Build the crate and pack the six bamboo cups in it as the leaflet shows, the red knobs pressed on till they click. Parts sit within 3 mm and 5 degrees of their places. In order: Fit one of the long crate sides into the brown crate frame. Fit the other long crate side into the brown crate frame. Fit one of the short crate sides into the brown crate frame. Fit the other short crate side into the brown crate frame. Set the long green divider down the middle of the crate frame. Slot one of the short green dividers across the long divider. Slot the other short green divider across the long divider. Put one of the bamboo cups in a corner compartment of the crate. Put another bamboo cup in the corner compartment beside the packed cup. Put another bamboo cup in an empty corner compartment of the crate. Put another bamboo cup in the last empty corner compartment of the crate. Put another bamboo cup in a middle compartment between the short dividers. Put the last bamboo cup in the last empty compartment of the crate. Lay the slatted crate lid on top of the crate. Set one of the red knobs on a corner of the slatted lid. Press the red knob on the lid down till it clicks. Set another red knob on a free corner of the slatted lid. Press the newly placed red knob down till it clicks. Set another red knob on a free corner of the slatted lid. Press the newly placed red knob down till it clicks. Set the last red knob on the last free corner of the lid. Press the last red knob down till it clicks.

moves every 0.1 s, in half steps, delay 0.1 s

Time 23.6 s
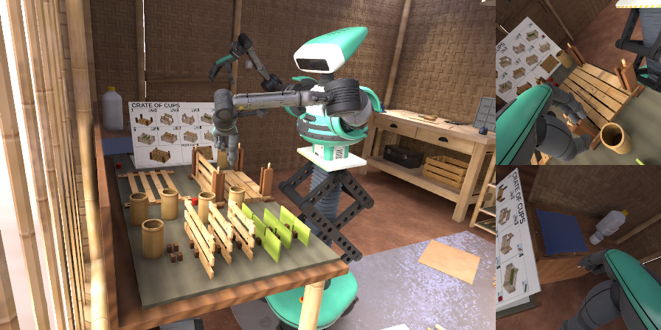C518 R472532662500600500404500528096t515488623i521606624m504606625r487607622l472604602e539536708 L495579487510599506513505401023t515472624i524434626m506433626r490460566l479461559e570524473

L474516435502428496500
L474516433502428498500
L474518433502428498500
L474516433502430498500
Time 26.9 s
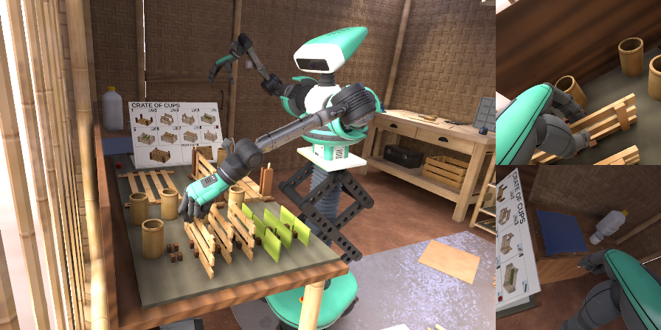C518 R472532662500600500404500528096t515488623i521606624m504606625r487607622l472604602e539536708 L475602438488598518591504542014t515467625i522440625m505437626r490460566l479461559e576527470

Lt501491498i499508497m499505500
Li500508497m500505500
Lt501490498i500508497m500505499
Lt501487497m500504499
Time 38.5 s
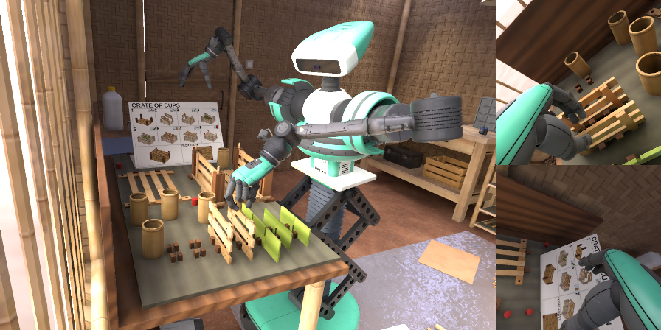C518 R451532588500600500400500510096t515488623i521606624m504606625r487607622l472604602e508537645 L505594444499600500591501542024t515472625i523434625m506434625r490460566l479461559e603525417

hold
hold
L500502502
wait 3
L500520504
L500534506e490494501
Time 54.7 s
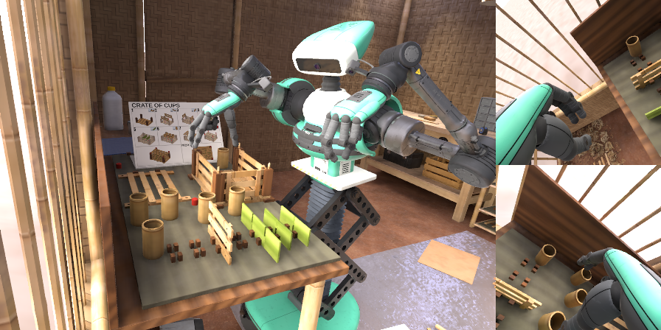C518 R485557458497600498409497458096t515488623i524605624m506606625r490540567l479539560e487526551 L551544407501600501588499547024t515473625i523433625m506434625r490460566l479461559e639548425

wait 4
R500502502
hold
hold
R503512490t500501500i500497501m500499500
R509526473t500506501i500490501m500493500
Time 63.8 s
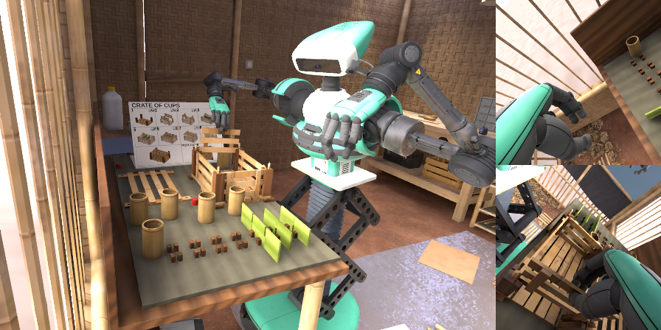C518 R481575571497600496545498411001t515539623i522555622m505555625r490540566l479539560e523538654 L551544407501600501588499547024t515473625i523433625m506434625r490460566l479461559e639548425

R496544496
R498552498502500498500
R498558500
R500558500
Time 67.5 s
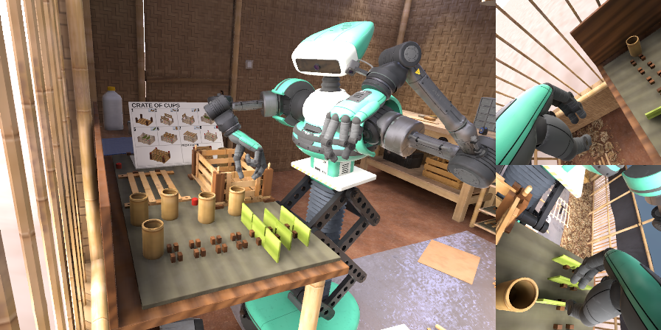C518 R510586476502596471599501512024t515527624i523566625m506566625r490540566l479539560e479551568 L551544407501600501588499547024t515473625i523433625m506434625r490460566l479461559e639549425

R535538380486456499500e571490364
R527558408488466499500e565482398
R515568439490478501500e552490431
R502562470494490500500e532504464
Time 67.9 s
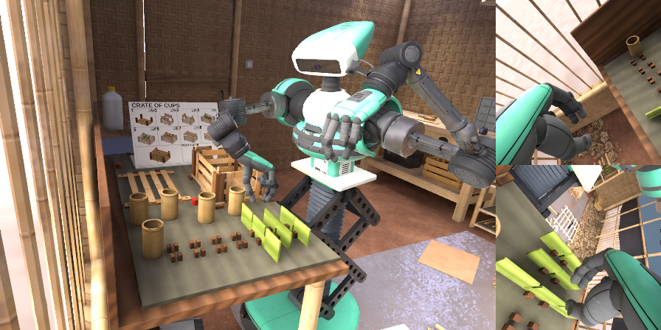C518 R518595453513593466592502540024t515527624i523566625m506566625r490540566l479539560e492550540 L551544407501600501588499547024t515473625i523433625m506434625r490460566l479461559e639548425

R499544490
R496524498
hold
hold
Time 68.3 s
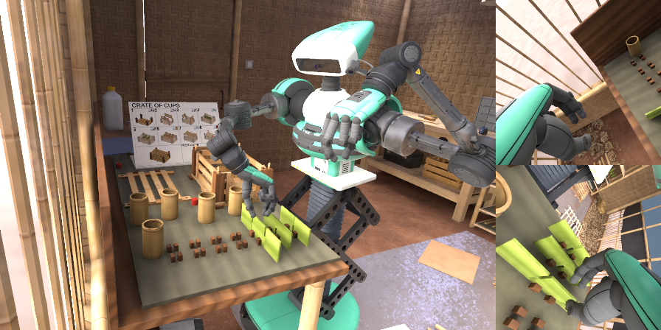C518 R518602451514593465590502543024t515527624i523566625m506566625r490540566l479539560e497552535 L551544407501600501588499547024t515473625i523433625m506434625r490460566l479461559e639548425

hold
R500512502
R502524502
R502534502
R502538500500498502500
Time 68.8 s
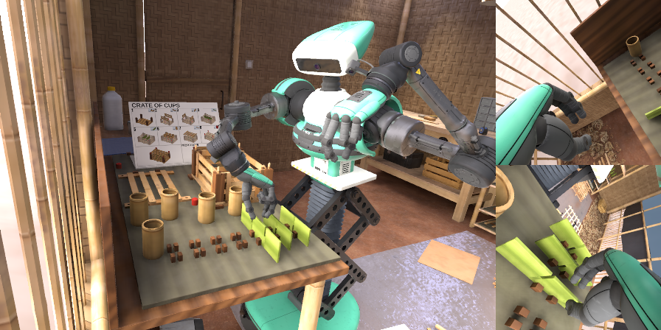C518 R518604451514593465591503542024t515527624i523566625m506566625r490540566l479539560e497553536 L551544407501600501588499547024t515473625i523433625m506434625r490460566l479461559e639548425

R500534500
R500526500500500500500
R500516500
hold
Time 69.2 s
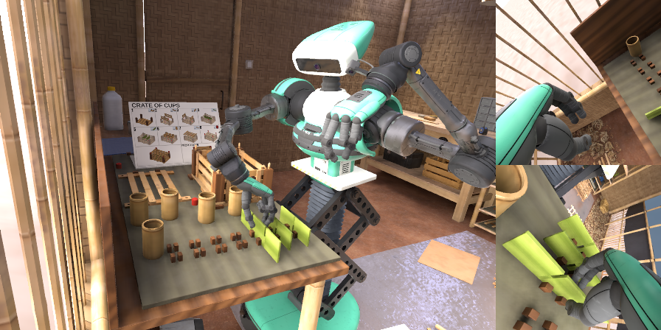C518 R518611451514593465590503543024t515527624i523566625m506566625r490540566l479539560e498556535 L551544407501600501588499547024t515473625i523433625m506434625r490460566l479461559e639548425

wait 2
Rt500508500i498496500m498496501
Ri498492498
Rt501508500i499492498m498496501
Rt502510499i499492497m499496500
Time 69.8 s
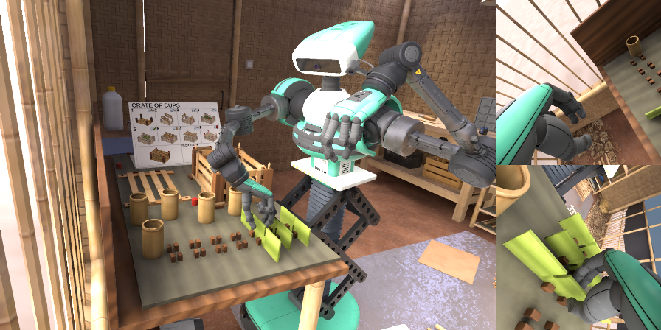C518 R518611451514593465590503543016t515532624i522562625m504564626r490540566l479539560e498557535 L551544407501600501588499547024t515473625i523433625m506434625r490460566l479461559e639548425

Rt501509499i499492497m500496500
Rt501506499i499492497m500495500
Rt501507498i500492496m500495499
Rt501511497i500493497m500496499
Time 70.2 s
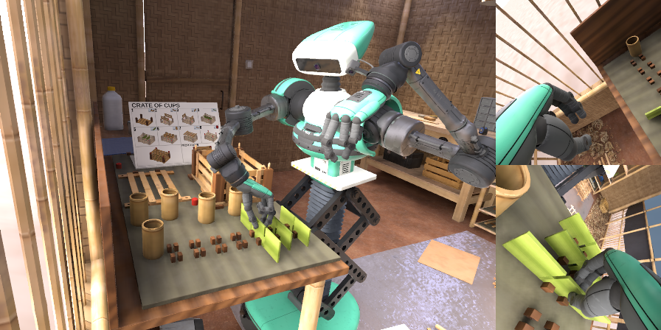C518 R518611451514593465590503543003t516539624i521556622m504559626r490540566l479539560e498557535 L551544407501600501588499547024t515473625i523433625m506434625r490460566l479461559e639548425

Rt501514495
Rt501516494m501497499
Rt500516494m501495499
Rt500517493m501494498
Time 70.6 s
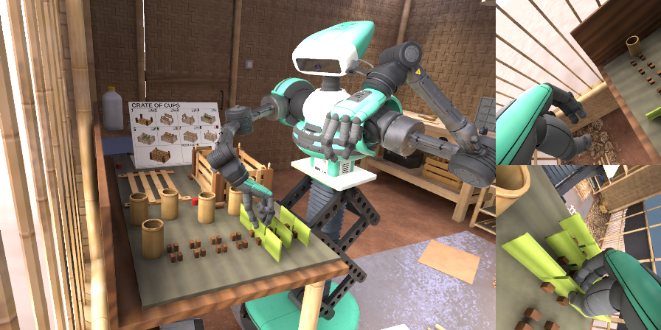C518 R518611451514593465590503543001t516541624i522556622m504557626r490540566l479539560e498557535 L551544407501600501588499547024t515473625i523433625m506434625r490460566l479461559e639548425

R500500502
R500492502
R500484500
R502478500
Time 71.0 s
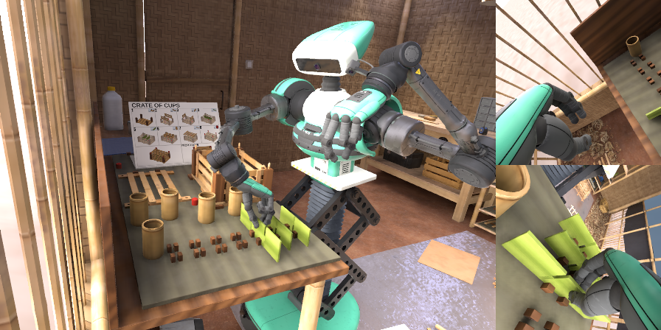C518 R518611451514593465590503543000t516541624i522556623m505557626r490540566l479539560e498556535 L551544407501600501588499547024t515473625i523433625m506434625r490460566l479461559e639548425

R502470500
R500448500e490466503
R498424502e486454505
R495398516e477446519
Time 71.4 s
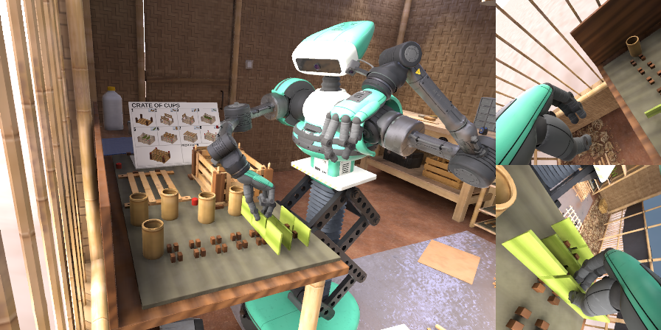C518 R518603451514593465590503543000t516541624i522556623m505557626r490540566l479539560e497553536 L551544407501600501588499547024t515473625i523433625m506434625r490460566l479461559e639548425

R490384533e470438532
R483388559e457440556
R477406585e448454579
R468432608e443472599
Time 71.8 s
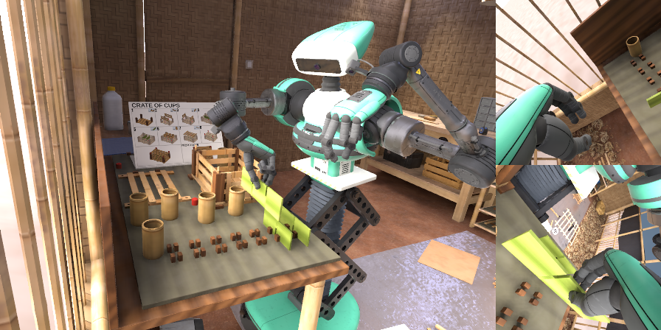C518 R516581457513593465590504543000t516541624i522556623m505557626r490540566l479539560e490541542 L551544407501600501588499547024t515473625i523433625m506434625r490460566l479461559e639548425

R463454620e448486611
R461478628e456498617
R463490630e467502624
R463502632e479508625
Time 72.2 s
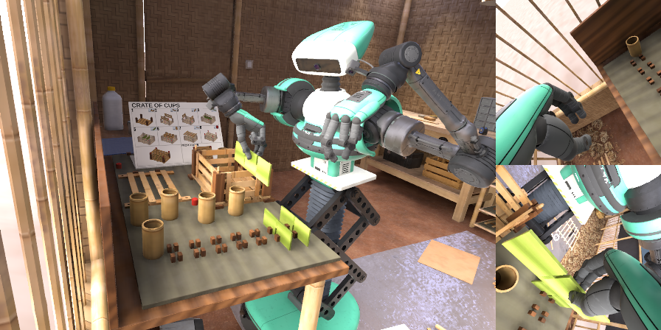C518 R509569481513593464590504543000t516541624i522556623m505557626r490540566l479539560e479538566 L551544407501600501588499547024t515473625i523433625m506434625r490460566l479461559e639548425

R461506632e491510625
R461508632e503508624
R461510632e513502623
R461510630e525496623
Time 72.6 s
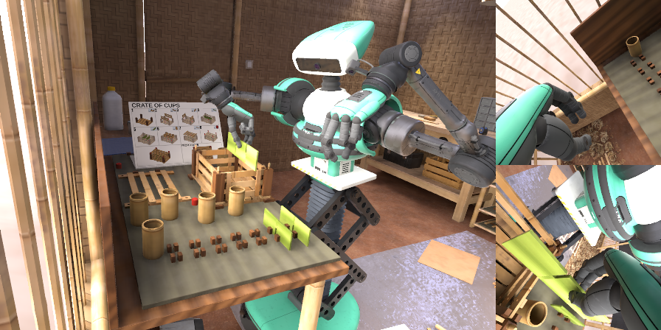C518 R501569509513592464590504543000t516541624i522556623m505557626r490540566l479539560e477540592 L551544407501600501588499547024t515473625i523433625m506434625r490460566l479461559e639548425

R463516626e532504610
R470532608e535510592
R477558583e532518570
R485588547502500498500e522522543
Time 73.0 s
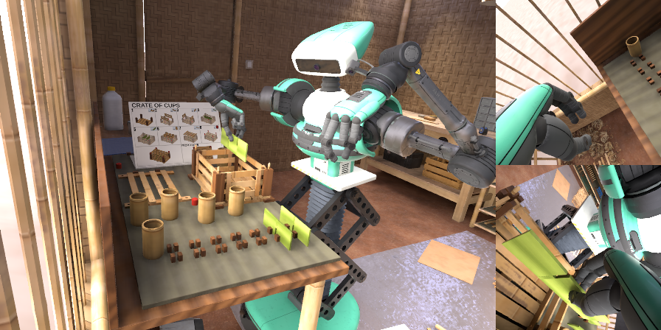C518 R494572534513592464590504542000t516541624i522556623m505557626r490540566l479539560e483541616 L551544407501600501588499547024t515473625i523433625m506434625r490460566l479461559e639549425

R493614518e511528517
R498614504
R500598502
R502570502
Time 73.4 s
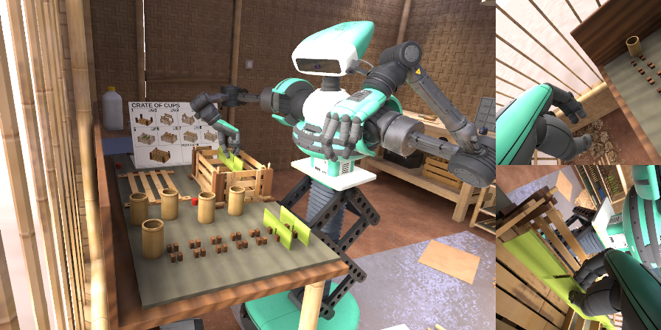C518 R492593540514593465590502543000t516541624i522556623m505557626r490540566l479539560e487547622 L551544407501600501588499547024t515473625i523433625m506434625r490460566l479461559e639548425

R502544500
R500522500
hold
hold
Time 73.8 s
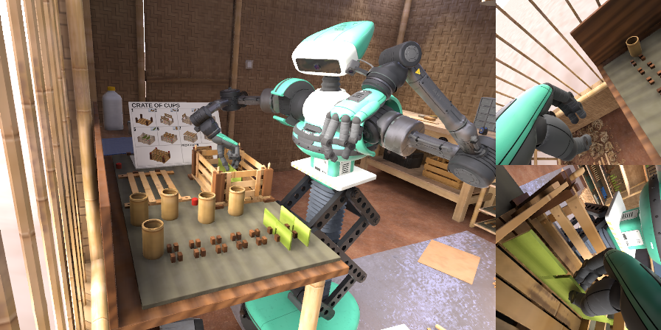C518 R492603540514593465590502543000t516541624i522556623m505557626r490540566l479539560e487550622 L551544407501600501588499547024t515473625i523433625m506434625r490460566l479461559e639548425

hold
R500502500
R500504500
R500508500498500498500
R500510500498500496500
R500512500
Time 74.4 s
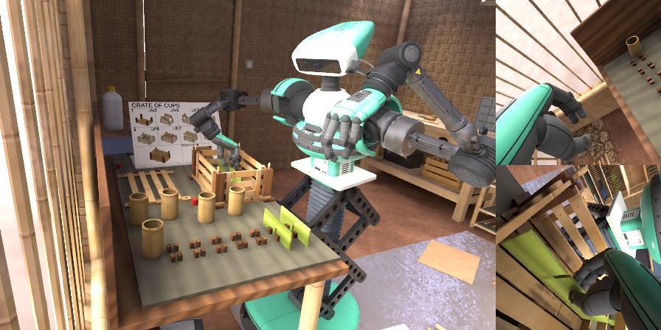C518 R492604540515592464590502543000t516541624i522556623m505557626r490540566l479539560e487551622 L551544407501600501588499547024t515473625i523433625m506434625r490460566l479461559e639548425

R500510500500502496500
R498510500
R498510500
R500510500
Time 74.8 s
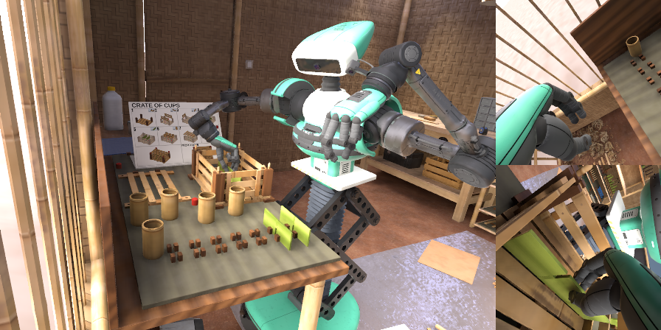C518 R492606540517592464591500542000t516541624i522556623m505557626r490540566l479539560e487551622 L551544407501600501588499547024t515473625i523433625m506434625r490460566l479461559e639548425

R502510502
R500510502
R500510500
R500508500
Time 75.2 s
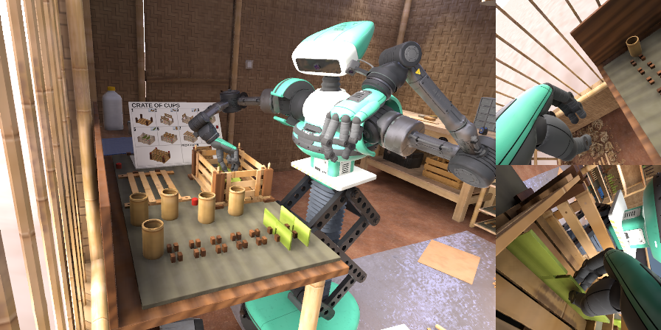C518 R492608541517592464591500542000t516541624i522556623m505557626r490540566l479539560e487552622 L551544407501600501588499547024t515473625i523433625m506434625r490460566l479461559e639548425

R500506500
hold
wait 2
Rt499501499i500496498m500499499
Rt499500500i500499500m500499500
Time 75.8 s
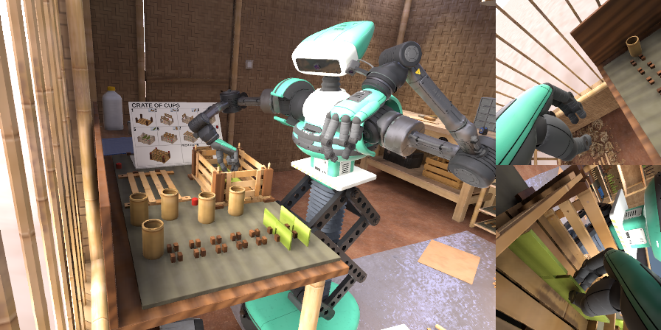C518 R492608540517592464591500542000t516541624i522556623m505557626r490540566l479539560e487552622 L551544407501600501588499547024t515473625i523433625m506434625r490460566l479461559e639548425

Rt500499500i500501500m500501500
R500500500i500502500m500502500
Rt500499500i500503500m500503500
R500498500t500498500i500503500m500503500
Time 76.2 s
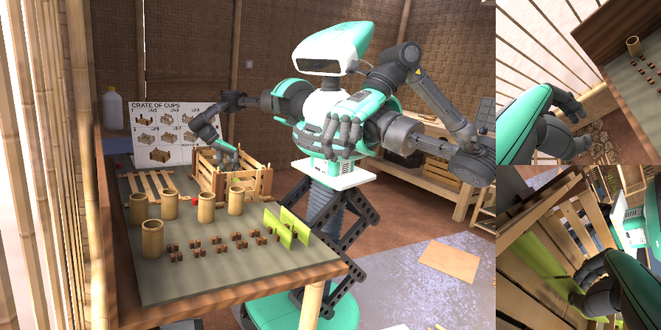C518 R492608540517592464591500542004t516539624i522558623m505558627r490540566l479539560e487552622 L551544407501600501588499547024t515473625i523433625m506434625r490460566l479461559e639548425

R502486500t500489500i500510502m500509500
R502466498i501510502m501507499
R505436490t499492500e494472494
R511412477502498502500t499496500m501501499
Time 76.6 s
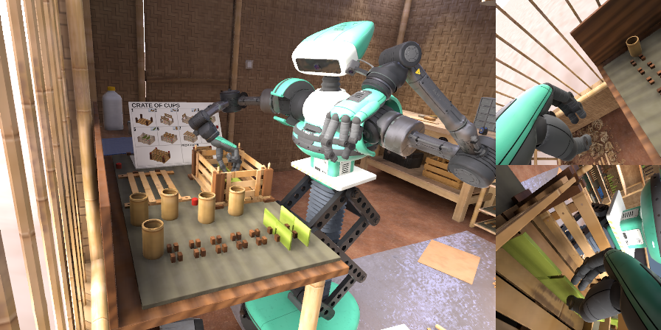C518 R492604540517592464591500542020t516531624i522566624m505565626r490540566l479539560e487551622 L551544407501600501588499547024t515473625i523433625m506434625r490460566l479461559e639548425

R521406453506498504500i501499501
R534416428510500503500i501498501
R545444403514500505500i500497500
R552472389514500507500i500498500e463478376
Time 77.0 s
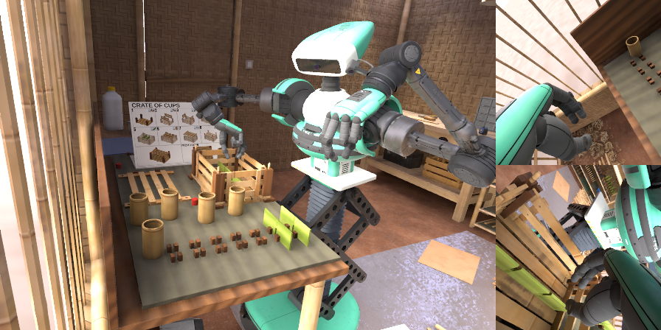C518 R496586531515593468591500542025t515528624i524568625m506566625r490540566l479539560e482546614 L551544408501600501588499547024t515473625i523433625m506434625r490460566l479461559e639548425

R556500381514500507500e474480363
R558518381514500507500e486488363
R558534385515500509500e500496362
R556544387515500509500e515500363
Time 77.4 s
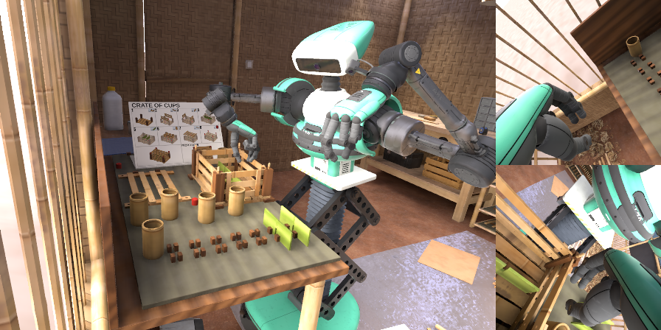C518 R507584508510597479590500543024t515527624i524566625m506566625r490540566l479539560e476543586 L551544407501600501588499547024t515473625i523433625m506434625r490460566l479461559e639548425

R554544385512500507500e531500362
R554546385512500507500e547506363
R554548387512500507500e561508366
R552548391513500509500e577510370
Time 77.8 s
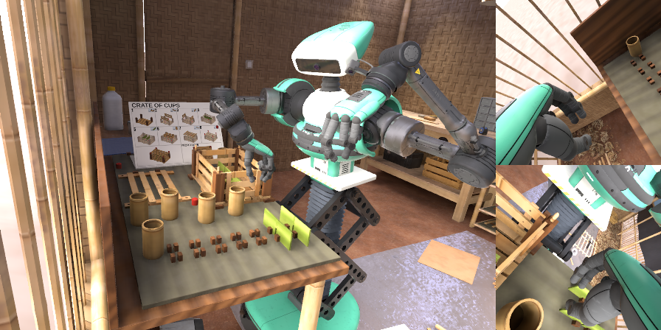C518 R519592485504599490590500543024t515527624i524566625m506566625r490540566l479539560e482543556 L551544407501600501588499547024t515473625i523433625m506434625r490460566l479461559e639548425

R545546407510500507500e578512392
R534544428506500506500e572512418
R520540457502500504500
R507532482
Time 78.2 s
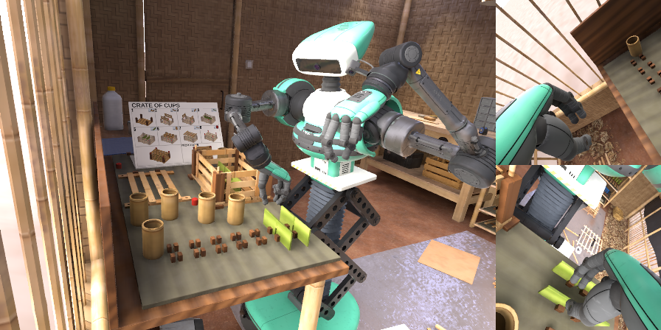C518 R528601465500600499590501543024t515527624i524566625m506566625r490540566l479539560e498546533 L551544407501600501588499547024t515473625i523433625m506434625r490460566l479461559e639549425

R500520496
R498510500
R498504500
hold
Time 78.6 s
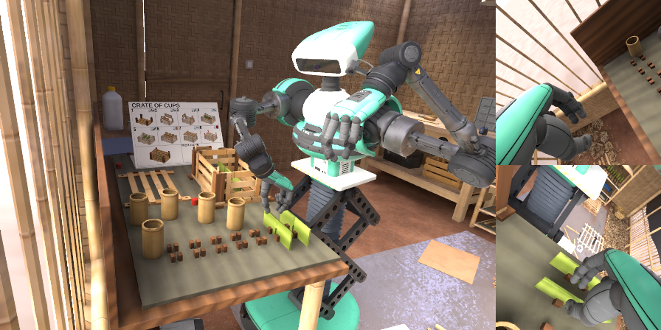C518 R529605463499600499590501543024t515527624i524566625m506566625r490540566l479539560e502548530 L551544407501600501588499547024t515473625i523433625m506434625r490460566l479461559e639548425

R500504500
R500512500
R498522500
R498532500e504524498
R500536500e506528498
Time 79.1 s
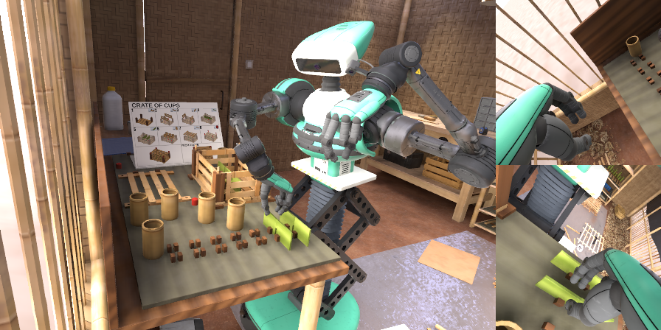C518 R529607463499600499590502543024t515527624i524566625m506566625r490540566l479539560e502549530 L551544407501600501588499547024t515473625i523433625m506434625r490460566l479461559e639548425

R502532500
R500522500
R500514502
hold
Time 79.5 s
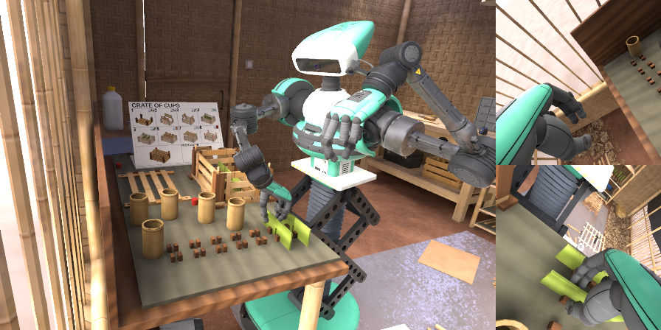C518 R529613463499600499590501543024t515527624i524566625m506566625r490540566l479539560e503554530 L551544407501600501588499547024t515473625i523433625m506434625r490460566l479461559e639548425

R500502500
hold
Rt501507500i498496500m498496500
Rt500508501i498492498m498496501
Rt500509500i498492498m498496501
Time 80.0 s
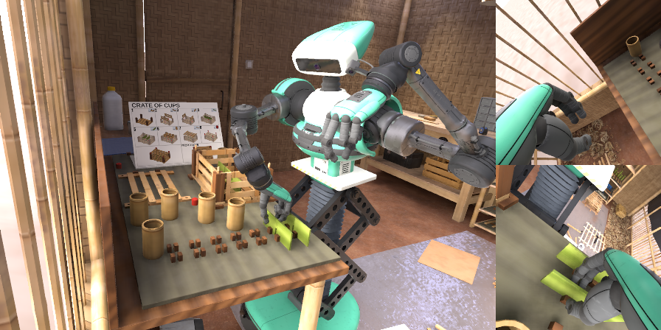C518 R529613463499600499590502543019t515530624i523564626m505565625r490540566l479539560e503555530 L551544407501600501588499547024t515473625i523433625m506434625r490460566l479461559e639548425

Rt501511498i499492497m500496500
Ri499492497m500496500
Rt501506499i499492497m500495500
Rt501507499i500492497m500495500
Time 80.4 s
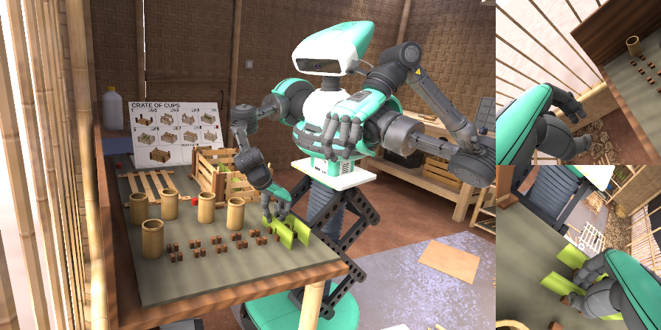C518 R529613463499600499590502543004t516539624i521556623m504560626r490540566l479539560e503554530 L551544407501600501588499547024t515473625i523433625m506434625r490460566l479461559e639548425

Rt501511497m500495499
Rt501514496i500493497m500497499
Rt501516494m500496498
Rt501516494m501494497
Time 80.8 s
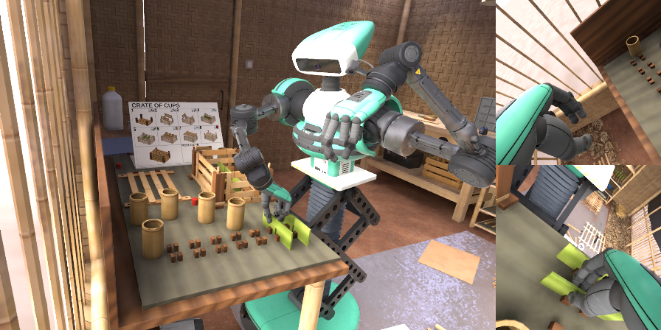C518 R529613463499600499590502543001t516540624i522555623m504557626r490540566l479539560e503554530 L551544407501600501588499547024t515473625i523433625m506434625r490460566l479461559e639548425

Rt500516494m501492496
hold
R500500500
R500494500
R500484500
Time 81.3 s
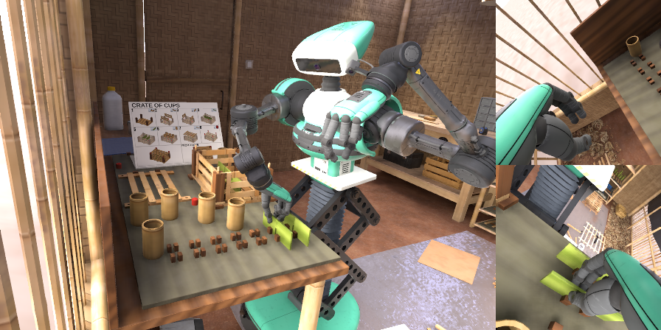C518 R529613463499600499590502543000t516541624i522556623m504556626r490540566l479539560e503554530 L551544407501600501588499547024t515473625i523433625m506434625r490460566l479461559e639548425

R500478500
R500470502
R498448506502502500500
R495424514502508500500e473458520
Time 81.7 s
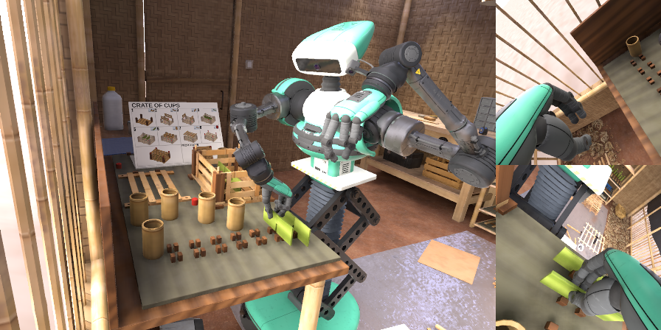C518 R529608463499600499590502543000t516541624i522556623m504556626r490540566l479539560e502553531 L551544407501600501588499547024t515473625i523433625m506434625r490460566l479461559e639548425

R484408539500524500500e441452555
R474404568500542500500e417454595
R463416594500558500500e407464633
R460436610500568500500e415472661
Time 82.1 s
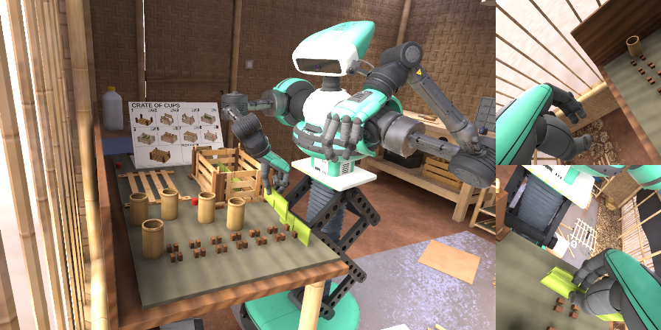C518 R526590470498600500596502528000t516541624i522556623m504556626r490540566l479539560e491544541 L551544407501600501588499547024t515473625i523433625m506434625r490460566l479461559e639548425

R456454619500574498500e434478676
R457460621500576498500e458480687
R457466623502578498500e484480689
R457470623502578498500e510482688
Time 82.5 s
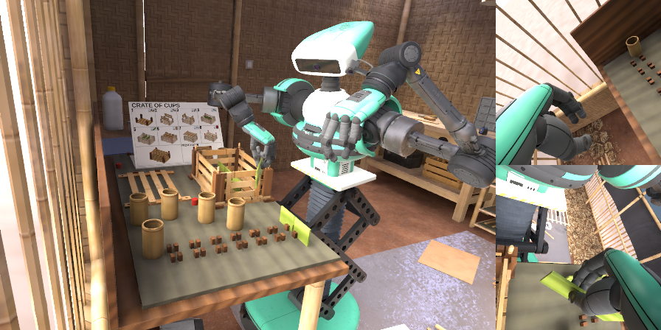C518 R517579494497600500597502477000t516541624i522556623m504556626r490540566l479539560e477539577 L551544407501600501588499547024t515473625i523433625m506434625r490460566l479461559e639549425

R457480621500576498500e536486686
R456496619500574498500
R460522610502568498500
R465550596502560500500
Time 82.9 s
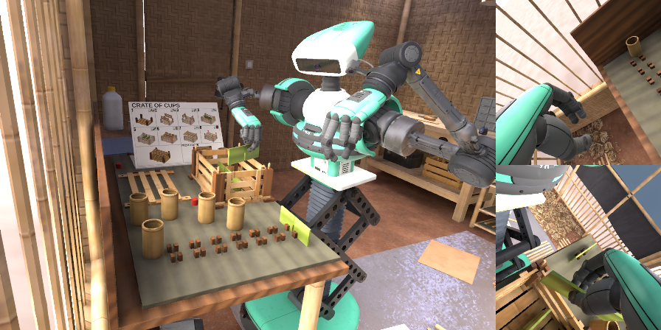C518 R508574519499600500571501429000t516541624i522556623m504556626r490540566l479539560e484537616 L551544407501600501588499547024t515473625i523433625m506434625r490460566l479461559e639548425

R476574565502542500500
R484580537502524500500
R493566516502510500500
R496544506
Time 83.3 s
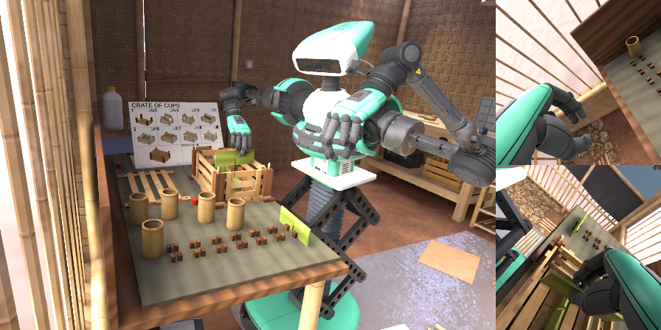C518 R503587534500600501545501411000t516541624i522556623m504556626r490540566l479539560e497542637 L551544408501600501588499547024t515473625i523433625m506434625r490460566l479461559e639548425

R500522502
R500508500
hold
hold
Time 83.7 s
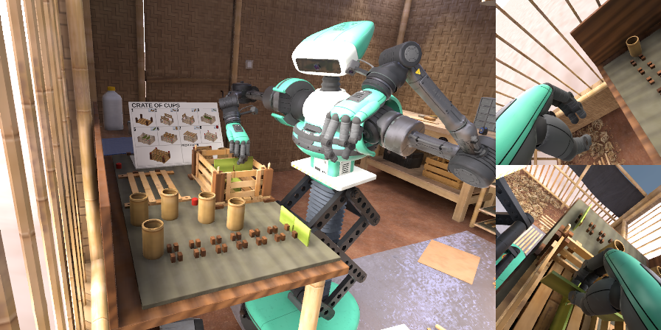C518 R503593535500600502544502410000t516541624i522556623m504556626r490540566l479539560e498543638 L551544407501600501588499547024t515473625i523433625m506434625r490460566l479461559e639548425

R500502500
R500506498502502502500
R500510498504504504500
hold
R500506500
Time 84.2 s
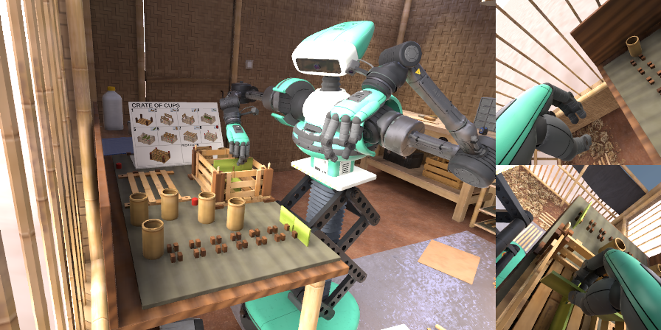C518 R503594535498600504542504409000t516541624i522556623m504556626r490540566l479539560e498543637 L551544407501600501588499547024t515473625i523433625m506434625r490460566l479461559e639548425

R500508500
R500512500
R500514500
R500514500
